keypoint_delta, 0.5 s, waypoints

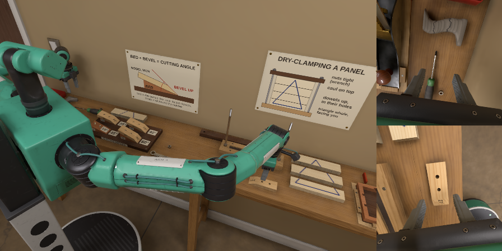R 346 807 702, -1 100 1, -30 0 -95, 54. L -668 745 1277, 1 100 1, 36 -1 93, 54. Base. Camera 885, 1 62 78, 100 -2 0

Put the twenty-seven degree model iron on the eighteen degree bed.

R518501494506500497497499500 L500500500500500500500500500 B500500500
